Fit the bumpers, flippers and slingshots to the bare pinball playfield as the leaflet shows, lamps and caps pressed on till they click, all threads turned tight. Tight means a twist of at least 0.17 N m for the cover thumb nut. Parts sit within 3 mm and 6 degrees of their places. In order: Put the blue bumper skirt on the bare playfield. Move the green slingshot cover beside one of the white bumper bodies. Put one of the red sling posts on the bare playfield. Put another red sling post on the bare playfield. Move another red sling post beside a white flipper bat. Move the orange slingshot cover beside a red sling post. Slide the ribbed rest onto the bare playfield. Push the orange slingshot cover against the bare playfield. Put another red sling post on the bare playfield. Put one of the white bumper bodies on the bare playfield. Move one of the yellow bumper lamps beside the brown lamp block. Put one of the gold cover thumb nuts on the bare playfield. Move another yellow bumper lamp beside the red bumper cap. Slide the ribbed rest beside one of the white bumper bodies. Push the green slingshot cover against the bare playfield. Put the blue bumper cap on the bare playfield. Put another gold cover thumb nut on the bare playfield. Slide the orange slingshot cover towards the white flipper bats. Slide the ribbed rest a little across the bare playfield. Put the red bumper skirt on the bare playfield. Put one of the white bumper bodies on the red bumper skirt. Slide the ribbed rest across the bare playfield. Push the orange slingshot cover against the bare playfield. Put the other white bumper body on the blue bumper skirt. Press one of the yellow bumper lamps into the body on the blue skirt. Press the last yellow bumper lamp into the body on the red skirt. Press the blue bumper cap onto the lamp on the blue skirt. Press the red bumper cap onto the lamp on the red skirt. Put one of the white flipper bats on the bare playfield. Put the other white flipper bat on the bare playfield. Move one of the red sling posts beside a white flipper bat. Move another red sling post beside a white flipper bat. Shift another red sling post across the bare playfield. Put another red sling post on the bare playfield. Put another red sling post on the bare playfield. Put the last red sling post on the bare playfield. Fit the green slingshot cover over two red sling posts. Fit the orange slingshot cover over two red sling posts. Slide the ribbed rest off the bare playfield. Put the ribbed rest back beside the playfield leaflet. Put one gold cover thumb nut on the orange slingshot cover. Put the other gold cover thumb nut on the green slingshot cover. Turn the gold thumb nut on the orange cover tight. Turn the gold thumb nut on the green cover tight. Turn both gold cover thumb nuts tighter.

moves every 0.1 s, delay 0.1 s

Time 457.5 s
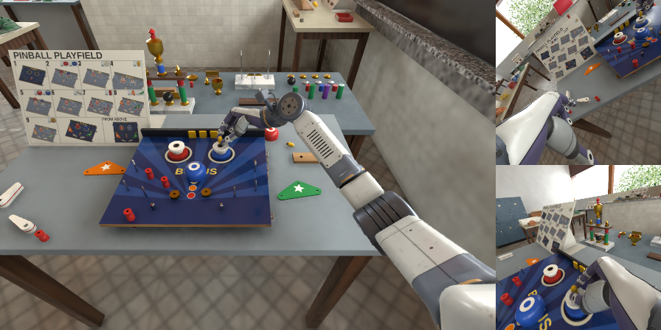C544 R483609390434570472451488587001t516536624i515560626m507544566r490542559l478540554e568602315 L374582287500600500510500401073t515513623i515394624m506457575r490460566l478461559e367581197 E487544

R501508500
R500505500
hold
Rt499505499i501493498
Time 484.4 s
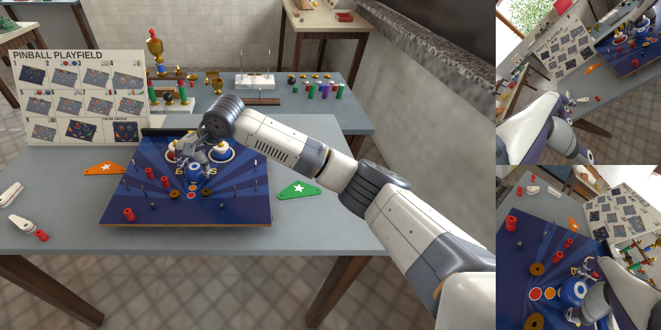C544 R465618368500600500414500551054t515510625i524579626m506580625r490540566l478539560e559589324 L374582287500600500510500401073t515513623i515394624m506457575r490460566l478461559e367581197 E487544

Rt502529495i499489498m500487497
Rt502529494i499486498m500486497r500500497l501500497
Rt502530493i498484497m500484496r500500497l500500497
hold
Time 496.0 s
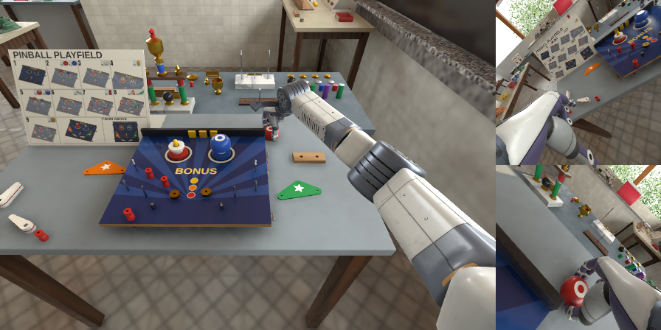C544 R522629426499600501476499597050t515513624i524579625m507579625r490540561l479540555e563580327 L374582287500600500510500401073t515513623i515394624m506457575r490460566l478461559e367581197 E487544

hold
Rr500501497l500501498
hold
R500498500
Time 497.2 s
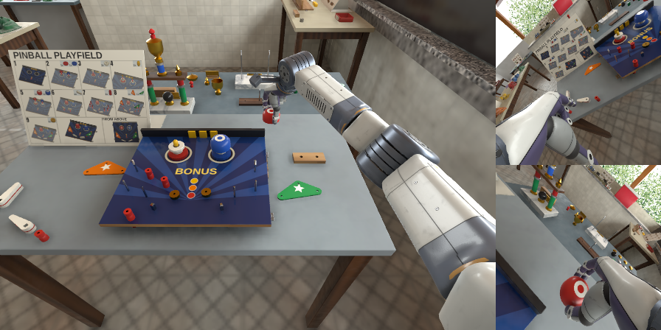C544 R521605425499600501476499597050t515513624i524579625m507579625r490543556l478542551e565571329 L374582287500600500510500401073t515513623i515394624m506457575r490460566l478461559e367581197 E487544

R462471481499496499500
R451487475499494500500
R447494474500494500500e486501501
R447500473500494500500e484502501
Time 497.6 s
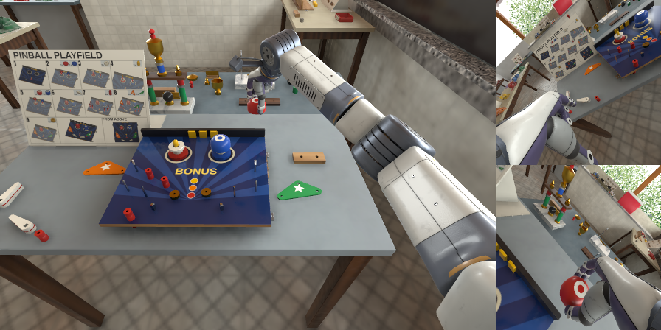C544 R504598417500600501470499595050t515513624i524579625m507579625r490543556l478542551e561569330 L374582287500600500510500401073t515513623i515394624m506457575r490460566l478461559e367581197 E487544

R447499473500494500500e480501501
R447500472499494500500e476503500
R447500473499495500500e473500500
R447501473499495500500
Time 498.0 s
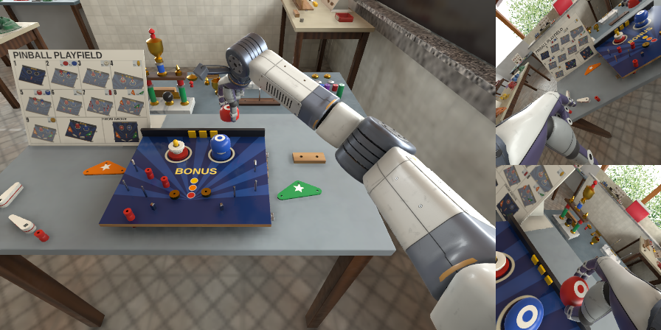C544 R480598405500600500462500592050t515513624i524579625m507579625r490543556l478542551e552570330 L374582287500600500510500401073t515513623i515394624m506457575r490460566l478461559e367581197 E487544

R447499473500494500500
R447500472500494500500
R447500473500494500500
R449502474500495500500
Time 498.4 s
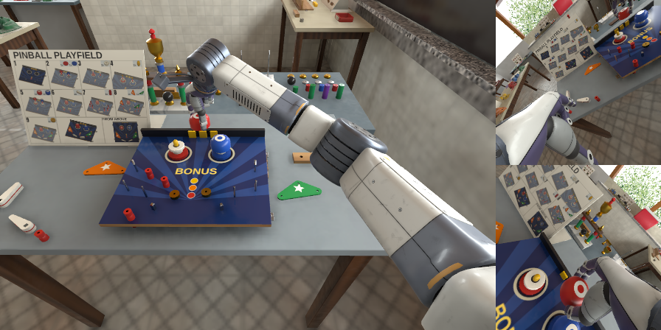C544 R462598396500600500455500590050t515513624i524579625m507579625r490543556l478542551e540570329 L374582287500600500510500401073t515513623i515394624m506457575r490460566l478461559e367581197 E487544

R454505477500495500500
R470511485
R488516494
R499513499
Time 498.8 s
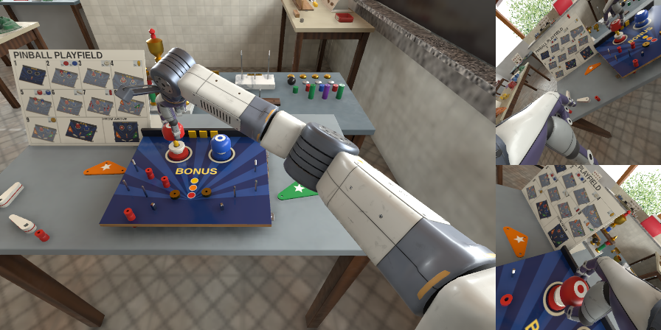C544 R449602390500600500452500587050t515513624i524579625m507579625r490543556l478542551e531571327 L374582287500600500510500401073t515513623i515394624m506457575r490460566l478461559e367581197 E487544

hold
hold
hold
R500500501500500501500
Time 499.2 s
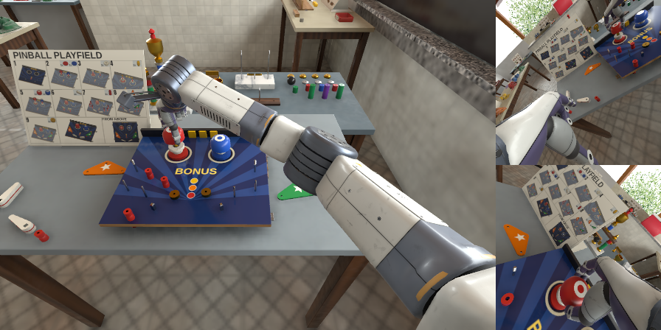C544 R449603390500600500452500587050t515513624i524579625m507579625r490543556l478542551e531572327 L374582287500600500510500401073t515513623i515394624m506457575r490460566l478461559e367581197 E487544

R500501502500500502500
R500503501500500502500
R500504500
R500507500
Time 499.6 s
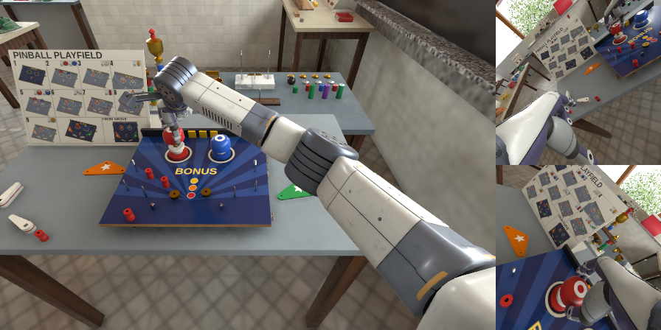C544 R449604390498600500452499588050t515513624i524579625m507579625r490543556l478542551e532573326 L374582287500600500510500401073t515513623i515394624m506457575r490460566l478461559e367581197 E487544

R500509500
R500512500e502503500
R500513500
R500512500
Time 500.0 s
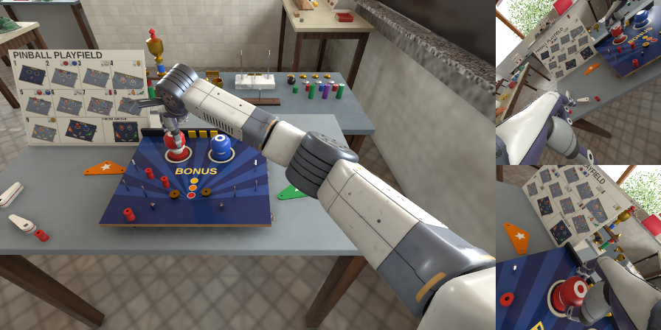C544 R449608390498600500452499587050t515513624i524579625m507579625r490543556l478542551e532574326 L374582287500600500510500401073t515513623i515394624m506457575r490460566l478461559e367581197 E487544

R500509500
R500507500
R500507500
R500507499
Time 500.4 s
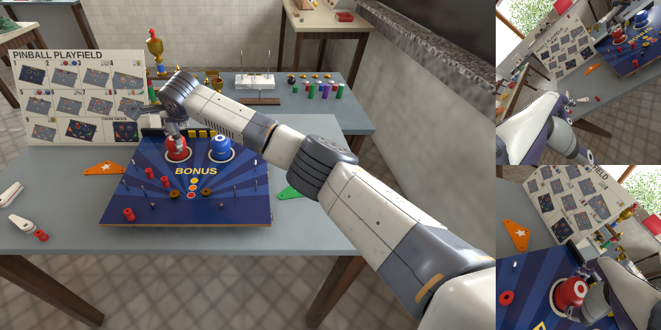C544 R449610390498600500452499587050t515513624i524579625m507579625r490543556l478542551e532575326 L374582287500600500510500401073t515513623i515394624m506457575r490460566l478461559e367581197 E487544

R500509500
R500510500
Rt504530494m499485497
hold
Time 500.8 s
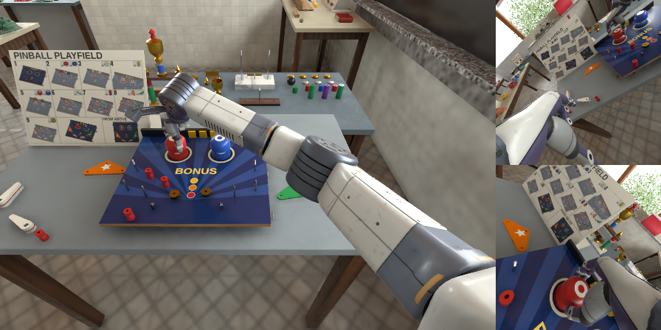C544 R449611391498600501451498587050t515513624i524579625m506579625r490543556l478542551e532576326 L374582288500600500510500401073t515513623i515394624m506457575r490460566l478461559e366581197 E487544

hold
R500504500
R500500500
R500498500
R500497500
R500497499
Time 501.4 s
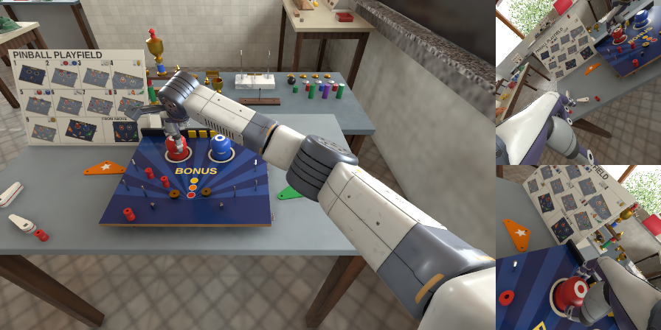C544 R449610390498600500451499587050t515513624i524579625m506579626r490543556l478542551e532575326 L374582287500600500510500401073t515513623i515394624m506457575r490460566l478461559e367581197 E487544

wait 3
Li501500500m500500503
Li504500500m499495521
Li507499500m499472543
Li507499500m500448543
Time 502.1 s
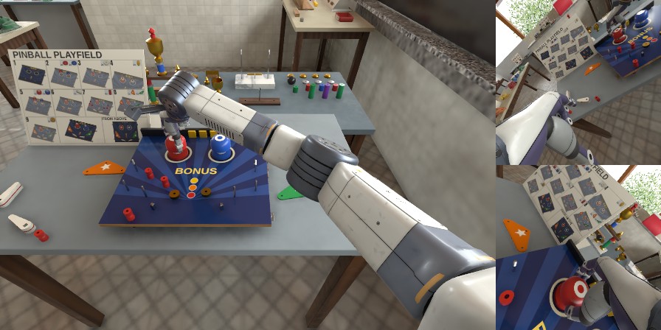C544 R449610390498600500451499587050t515513624i524579625m506579626r490543556l478542551e533575326 L374582287500600500510500401075t515513623i519395624m505451599r490460566l478461559e367581197 E487544

Lm501449526
Lm501464507
Lm501483501
Ri498484497m500485496
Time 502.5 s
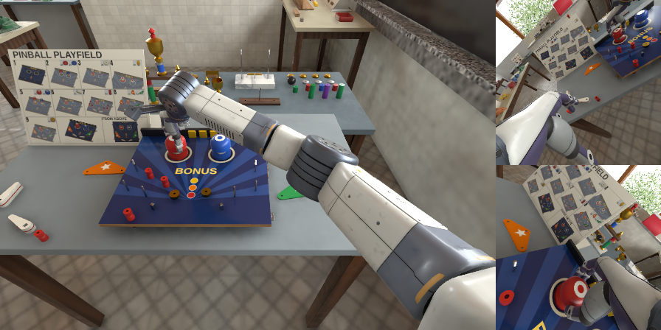C544 R449610390498600500451499587050t515513624i524579625m506579626r490543556l478542551e533575326 L374582287500600500510500401096t515513623i523394624m506398625r490460566l478461559e367581197 E487544

hold
Le501507505
Le502514511
Le503519515
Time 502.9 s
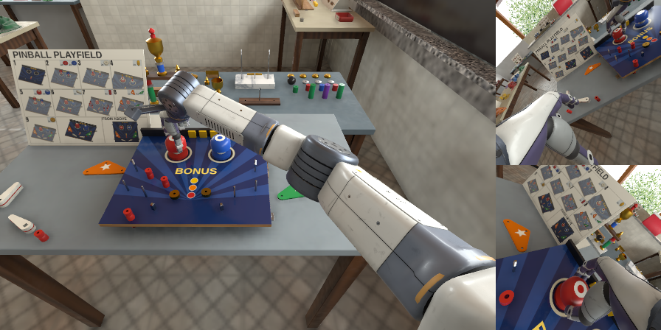C544 R449611390498600500451499587050t515513624i524579625m506579626r490543556l478542551e533575326 L374582287500600500510500401096t515513623i523394624m506394626r490460566l478461559e367583199 E487544

Le503519516
Le503519518
Le504519519
Le505520521
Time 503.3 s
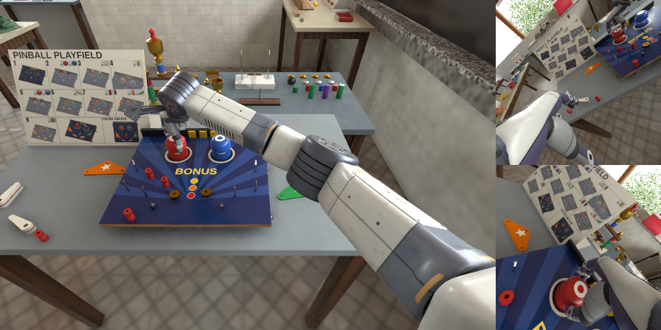C544 R449610390498600500451499587050t515513624i524579625m506579626r490543556l478542551e532575326 L374582287500600500510500401096t515513623i523394624m506394626r490460566l478461559e369591205 E487544

Le506520523
Rt503527495i498486498m500487497 Lt500497501i500503501m500502500e506520524
Rt501512499i499493500m500494499 L497500505500497500500t500488502i500516502m500512500
Rt500499500i500501500m500501500 L493500513500493500500i500516501
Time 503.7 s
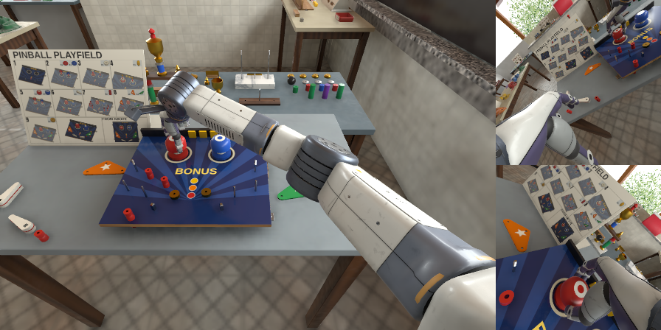C544 R449610390498600500451499587050t515513624i524579625m506579626r490543556l478542551e533575326 L374582287500600500511500401096t515511623i523396625m506395626r490460566l478461559e371598214 E487544

Rt500498500i500503500m500503500 L485499526500485500500t500487500i500512500m500511500
Rt500496500i500504500m500504500 L479499540500477500500t500491500i500509500m500511500
R500495500t500491500i500509500m500509500r500498502l500499501 L476500546500474500500t500490500i500512500m500512500
R501491501t500493500i500506500r500498506l501498505 L477500544500475501500t500488500i500511500m500512500
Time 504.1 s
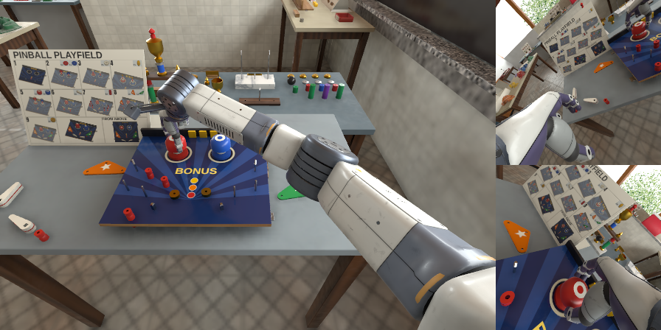C544 R449609390498600500451499587058t515509625i524583626m506583626r490542556l478542551e532575326 L368582300501600499533499406068t515495625i523414626m506412626r490460566l478461559e364586217 E487544

R501486501t500497500m500504500r500500505l500499504 L479500540501477501500t500490500i500511500m500512500
R501478499t500501500r500500503l501498504 L479499536501479500500t500491500i500505500m500512500e490470522
R501469499r500500502l501498503 L479500535501479500500t500491500i500505500m500506500e497489535
R502463499r500500502l501499503 L479500536501479500500t500500499m500502499
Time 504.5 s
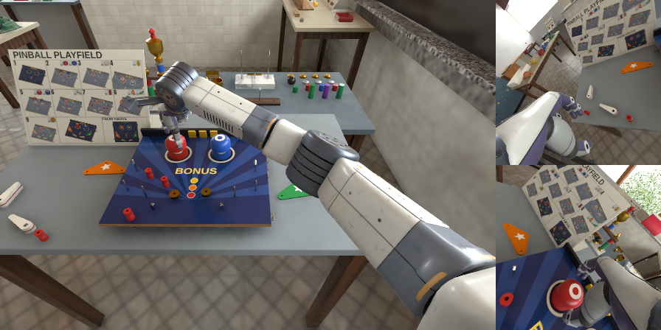C544 R449603390498600500452499588068t515505625i524588626m506589626r490541561l478539556e532571327 L360582315501600499559499420042t515483625i523426626m506427626r490460566l478461559e360574226 E487544

R508458497r500500502 L479501543501477501500t500500499m500502500
R517452494r500500502 L475500549501473501500t500495499i500503499m500504499
R531453489500501500500r500500502l500500502e530482509 L474501553500468501500t501483497i499508498m500508498r500499498l500500498
R543462485r500500502e540490509 L474504553500465501500t500500501i501500500m500499500r500500499l501500500
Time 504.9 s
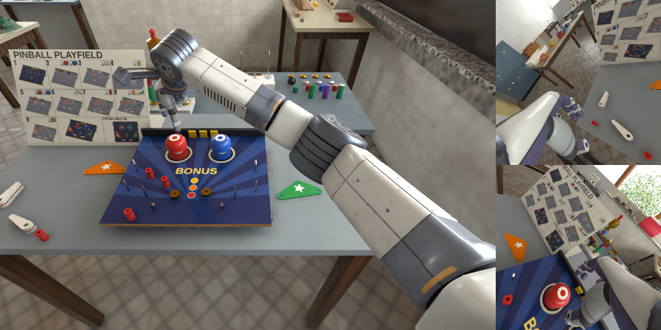C544 R455583387498600501452498588068t515505625i524588626m506589626r490541564l479539558e538564329 L349582334501600500586499449029t515475623i523432625m506432624r490460566l478461559e366578251 E487544

R552477481500502500500e549500507 L477511549500467501500t500502501i501497501m500497501r500500501
R556487479499503500500m500499499r500499501e553510502 L479520544500470501500r500500501l500500501
R558496477499503499500e554511499 L482534535500479501500
R558500477499503499500 L486547527
